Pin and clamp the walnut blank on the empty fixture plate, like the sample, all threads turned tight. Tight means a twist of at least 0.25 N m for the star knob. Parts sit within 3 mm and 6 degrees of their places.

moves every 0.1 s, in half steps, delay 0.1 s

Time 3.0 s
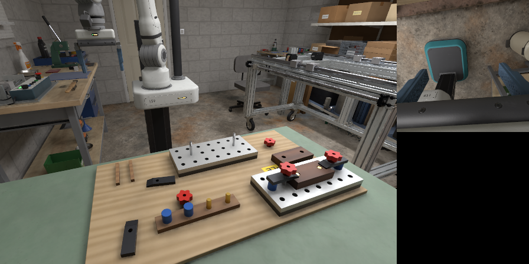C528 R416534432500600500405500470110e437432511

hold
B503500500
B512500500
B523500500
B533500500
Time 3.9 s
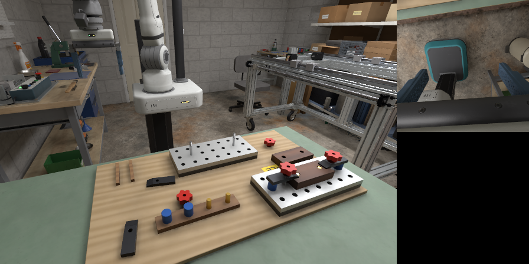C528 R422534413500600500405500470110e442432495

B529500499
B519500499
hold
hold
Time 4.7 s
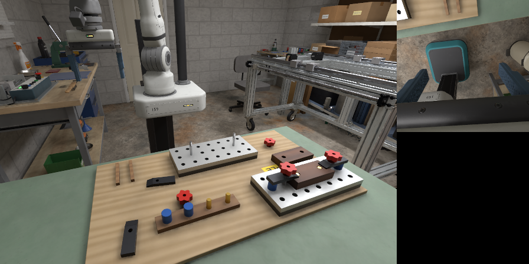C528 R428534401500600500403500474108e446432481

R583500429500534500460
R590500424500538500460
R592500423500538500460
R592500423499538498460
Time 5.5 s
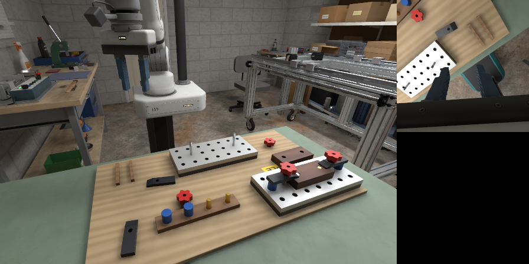C528 R463534370500600500403500525036e453438457

R590500424497538499500
R590500424497538499500
R588502425499538498500
R588514425500538500500
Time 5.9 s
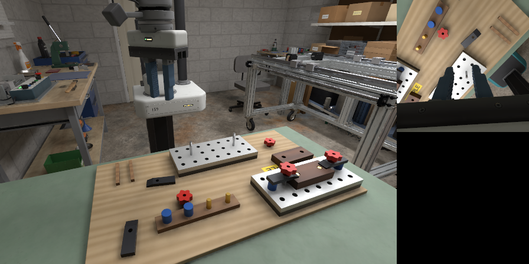C528 R480534357500600500412500547028e461446443

R583532429500538500500
R571560441497538499500
R556584453497538499500
R540600466497538499500
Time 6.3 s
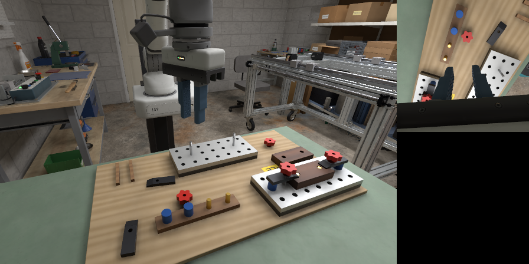C528 R498543341500600500430499572028e470459428

R529610475499538498500
R517614484500538500500
R510612492500536500500
R505596496498530501500
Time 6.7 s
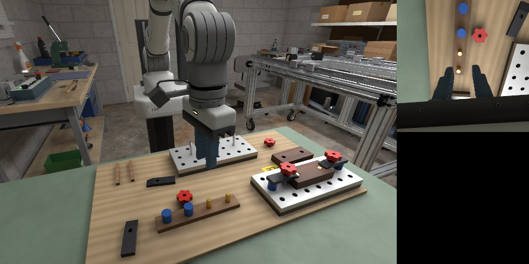C528 R504566336500600501452499588028e475471418

R502572499497522499500
R500538500499512498500
hold
R498500501500502500500
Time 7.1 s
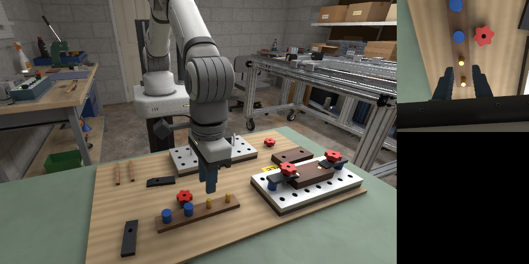C528 R504578336500600500465500594028e477477414

hold
hold
R504518498
R506540500
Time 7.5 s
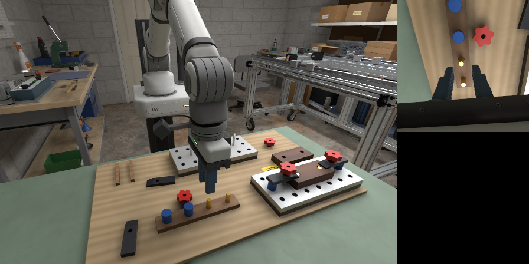C528 R504579336500600500465500594028e477477414

R506558500
R502560499
R500548500
R500534500
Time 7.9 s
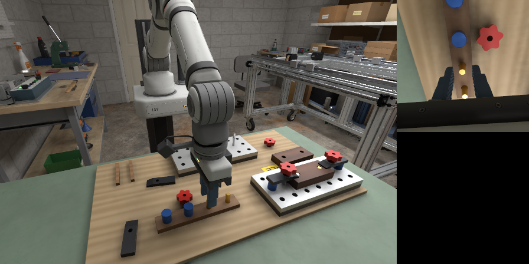C528 R505590336500600500465500594028e478483411

R500518500
hold
hold
R499498503500500500472
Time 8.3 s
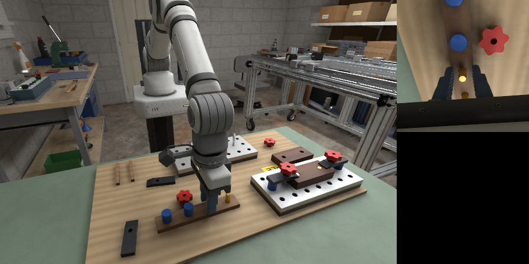C528 R505593336500600500465500594028e478485410

hold
hold
hold
hold
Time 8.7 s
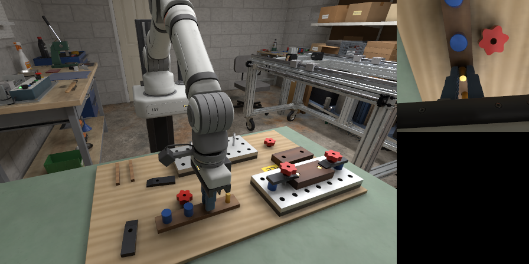C528 R505593336500600500465500594011e478485410

hold
R500496500
R499478503
R500456506
R498436527
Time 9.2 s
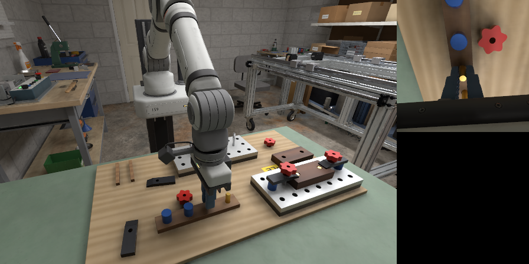C528 R505591336500600500465500594010e478484410

R497426551
R495440578
R495462597
R495482608
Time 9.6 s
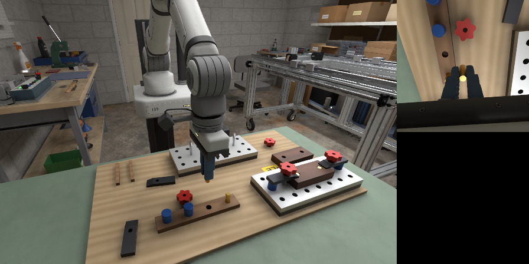C528 R504578348500600500465500594010e477471419

R494492611
R494498611
R495504608
R495510604
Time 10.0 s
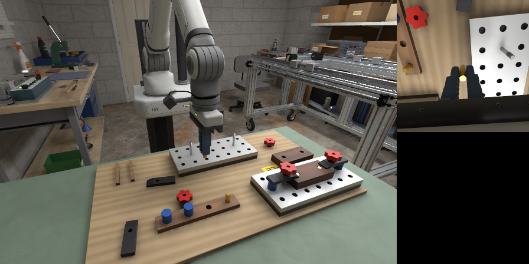C528 R503577370500600500465500594010e476457432

R494518596
R495526567
R498528538
R500518515
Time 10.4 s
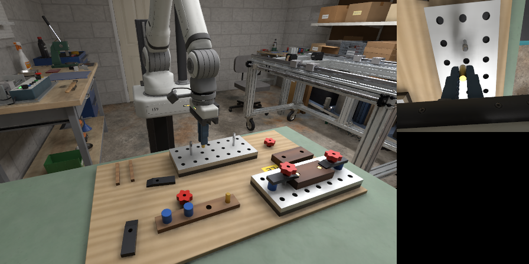C528 R502580386500600500465500594010e475451440

R500506504
hold
hold
hold
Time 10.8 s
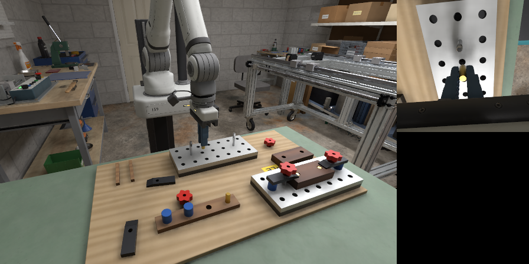C528 R502583388500600500465500594010e476451440

R497504499
R496508500
R496510500
R497510499
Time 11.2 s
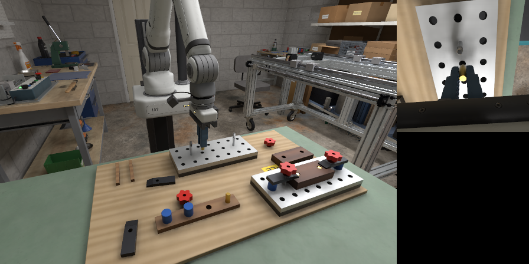C528 R502584388500600500465500594010e476452439

R498510501
R500510500
R500510500
R500510500
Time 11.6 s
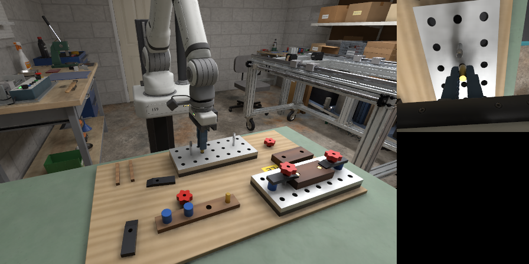C528 R501586388500600500465500594010e477453438

R500512500
R501512502
R500510500
R500510500
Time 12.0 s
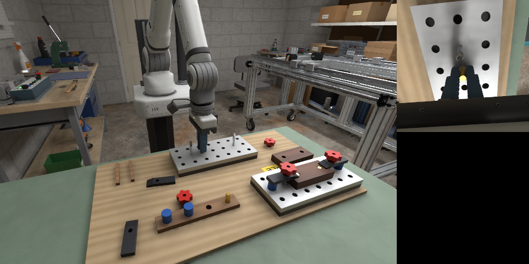C528 R502588388500600500465500594010e477454436

R500510500
hold
hold
R501502502500500500512
hold
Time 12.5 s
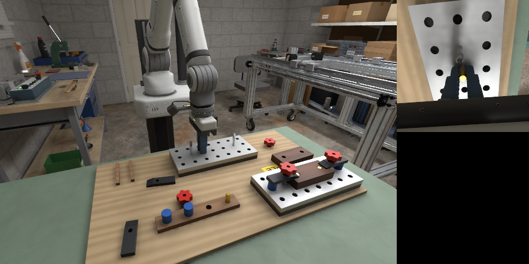C528 R502590388500600500465500594010e478455435

hold
R500500500
R499490498500500500505
R499466498
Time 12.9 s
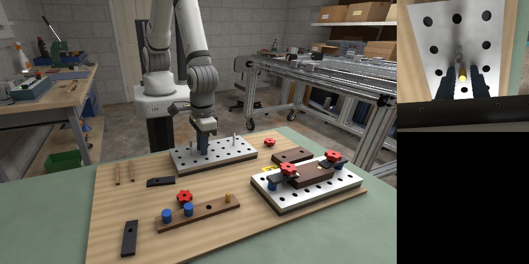C528 R502590388500600500465500594022e478455435

R502440490
R509422470
R516424446
R527448418
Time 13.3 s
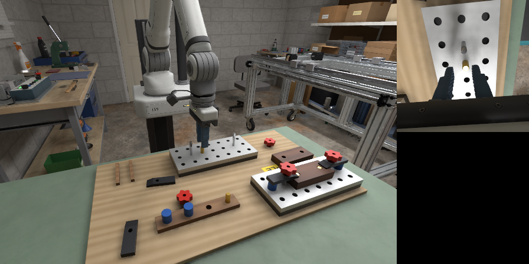C528 R502580385500600500465500594027e475451440

R531474403
R534492395
R534500395
R534504395
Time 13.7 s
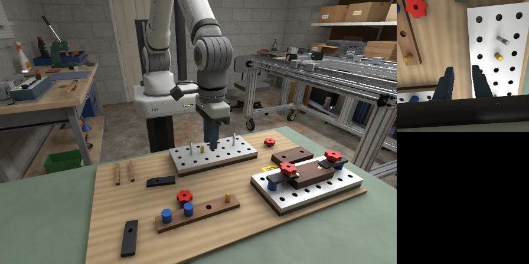C528 R508572367500600501465499594027e477457433

R533514397
R528536406
R523556425
R515562457
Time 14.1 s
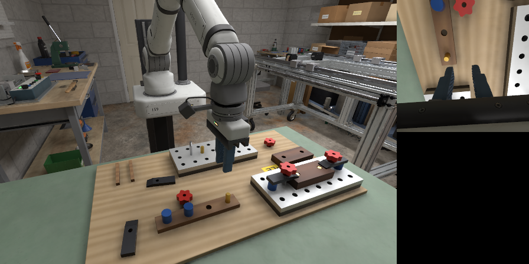C528 R515575346500600501465499594027e482472420

R508552482497498499500
R501528497
R500508500
hold
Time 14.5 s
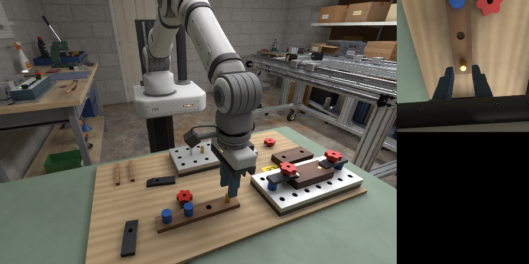C528 R517586340500600500465500594027e484482414

hold
R501516502
R501532502
R501538502
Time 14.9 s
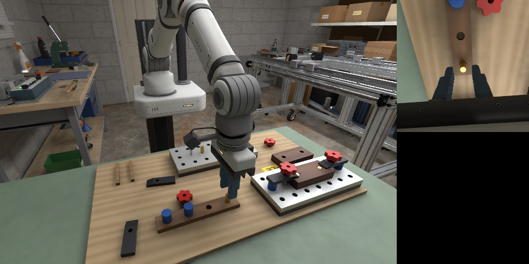C528 R517588340500600500465500594027e484482414

R500530500
R499516503
hold
R500500500
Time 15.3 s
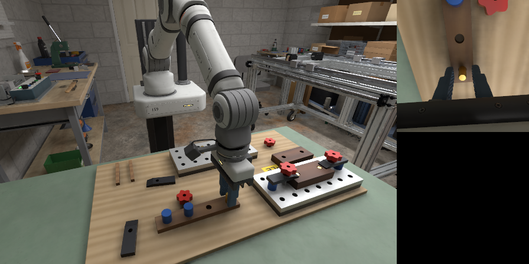C528 R517593340500600500465500594027e485485412

R500500500500500500472
hold
R500498500
hold
hold
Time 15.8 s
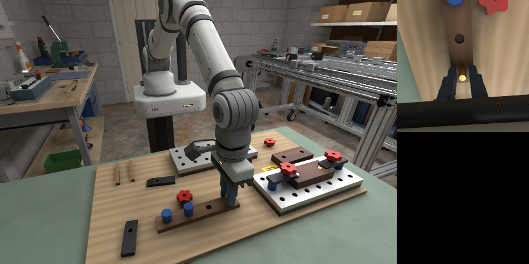C528 R517593340500600500465500594014e485485412

hold
R500496500
R500478500
R500458504
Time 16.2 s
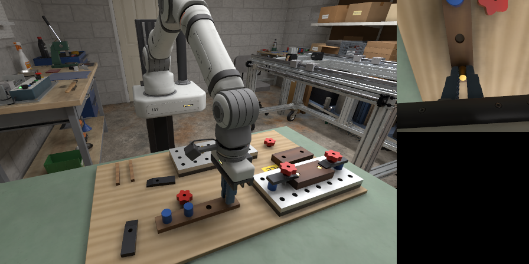C528 R517593340500600500465500594010e485485412

R500444532
R502442562
R504458589
R503480602
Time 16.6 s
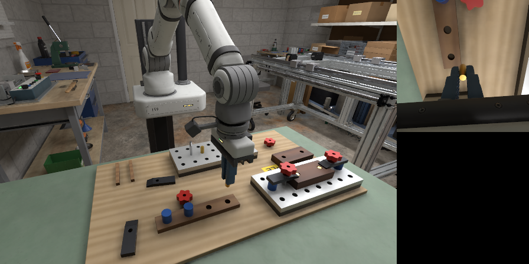C528 R517582348500600500465501594010e484476418

R504496609
R506498608
R506500610
R504500609
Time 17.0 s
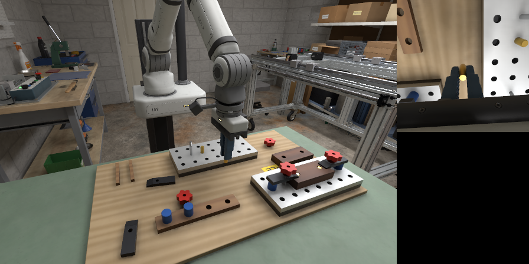C528 R518581370500600500465500594010e484462430

R505502606
R504502598
R503510570
R502514540
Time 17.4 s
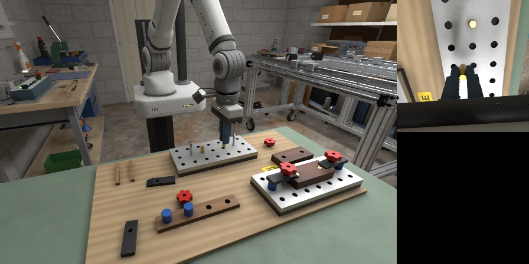C528 R519581391500600500465500594010e484454441

R501512517
hold
hold
hold
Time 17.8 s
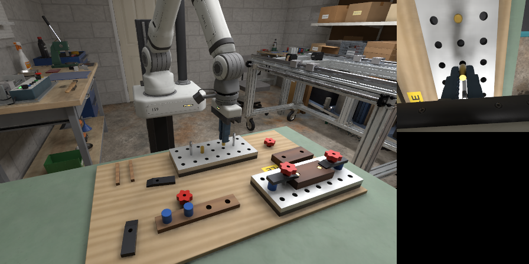C528 R520583395500600500465500594010e485453443

hold
R500502500
R501506502
R501508502
R500510500
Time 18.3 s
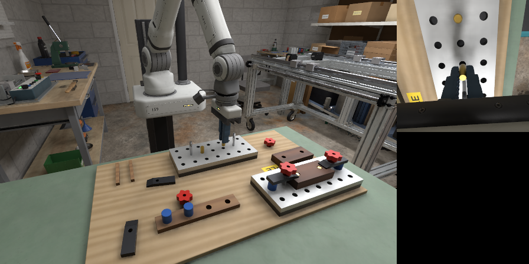C528 R520584395500600500465500594010e485453443

R500510500
R500512500
R500510500
R500510500
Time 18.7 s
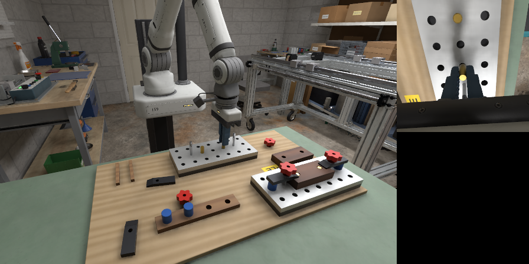C528 R520587395500600500465500594010e486454441

R500512500
R500512500
R500510500
R501510502
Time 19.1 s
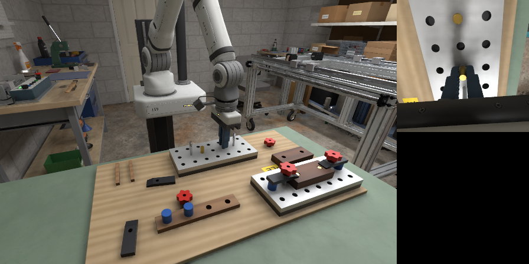C528 R520589395500600500465500594010e487456440

hold
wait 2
R500506500
R500508500
R500500500
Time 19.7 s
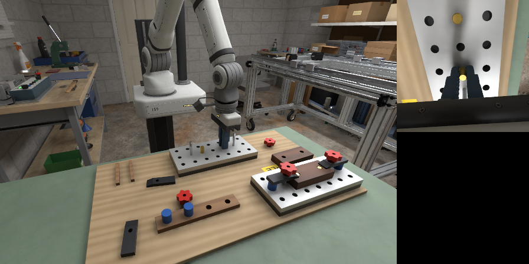C528 R520590395500600500465500594010e487456440

hold
hold
hold
hold
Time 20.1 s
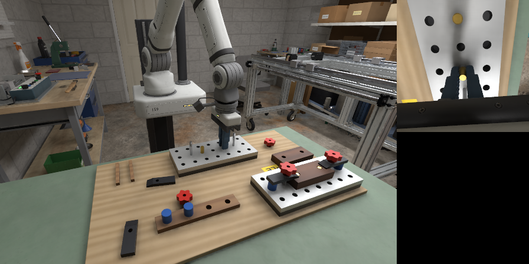C528 R520590395500600500465500594010e487456440

hold
R501500502500500500512
hold
hold
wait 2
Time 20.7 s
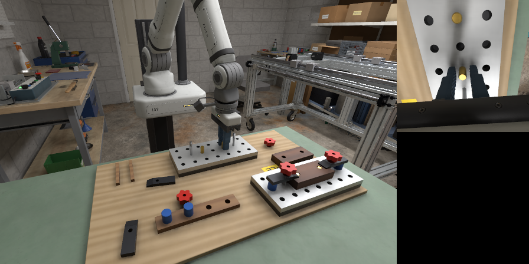C528 R520590395500600500465500594021e487456440

hold
R500496500500500500539
R504472498
R512444497
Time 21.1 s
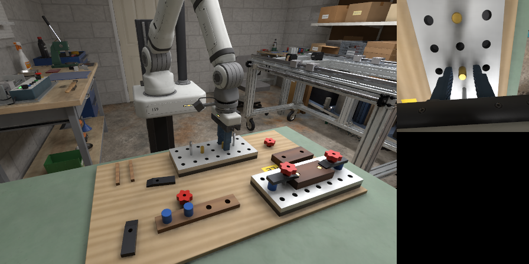C528 R520589395500600500465500594035e487456440

R539428495
R567428490
R595448484500498500500
R607470482500498500500
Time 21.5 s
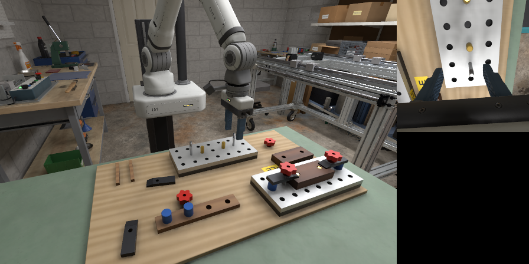C528 R529575393500600500465500594061e487452445

R614490483500498500500
R616498482500498500500
R616506482
R613514481500498500500
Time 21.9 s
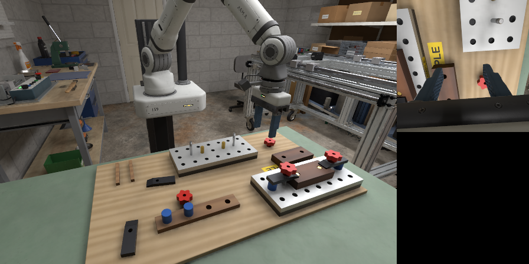C528 R553573390500600500463500593061e498459444

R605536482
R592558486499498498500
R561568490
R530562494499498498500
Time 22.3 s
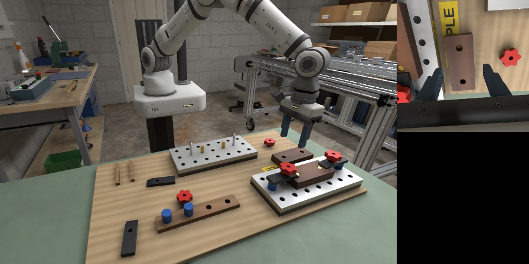C528 R573581386499600500462499593061e511474439

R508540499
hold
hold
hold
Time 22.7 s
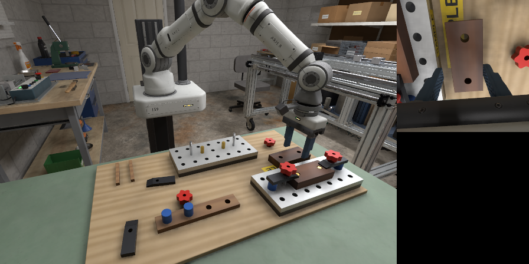C528 R576588386500600500461500592061e515481437

hold
hold
R473490498500502500508
R446486496
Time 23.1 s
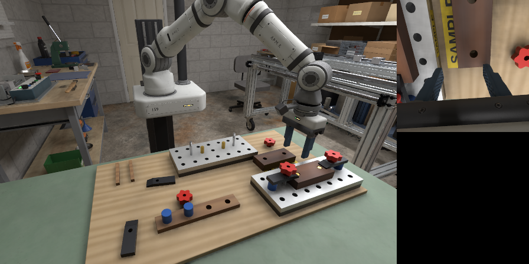C528 R575588386500600500462500592061e515481437

R434496497500502500500
R443514498500502500500
R467518499
hold
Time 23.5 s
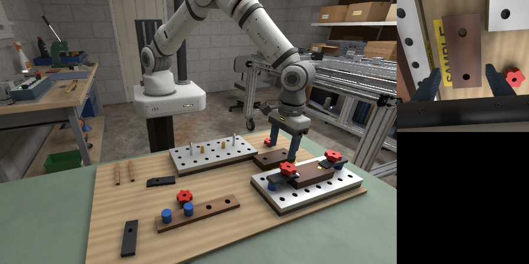C528 R563589385500600500463500593069e509475437

hold
hold
R493488499
R484480498
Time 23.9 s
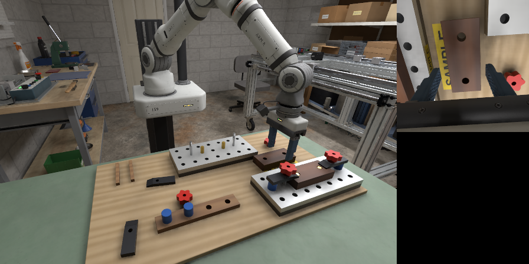C528 R563589385500600500463500593069e509475436

R481492497
R484514498
hold
R498506501
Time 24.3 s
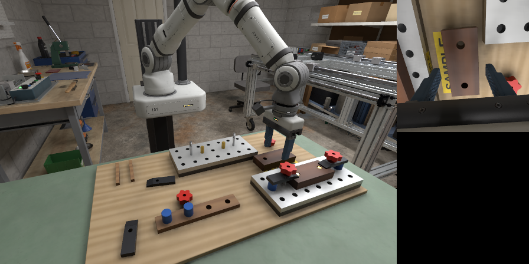C528 R559589384500600500463500593069e507473436

hold
hold
R500516500
R500532500
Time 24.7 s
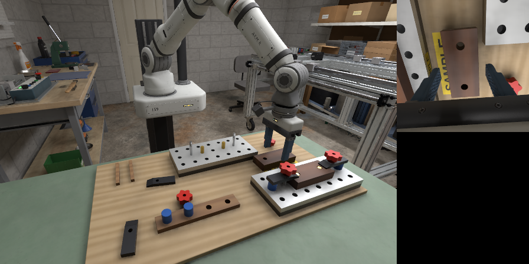C528 R559589385500600500463500593069e507473436

R500536500
R500528500
R501516502
hold
